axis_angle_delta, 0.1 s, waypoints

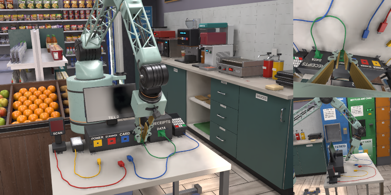R 743 104 65, -49 -1 -87, 1 -100 0, 17. Base. Camera 1911 -269 543, -92 31 -24, 33 94 -3

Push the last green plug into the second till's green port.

position: -1.0 0.1 0.0; rotation: -0.09 0.86 -0.50 0.8; gripper: 0.0
base: 0.0 -0.1 0.0
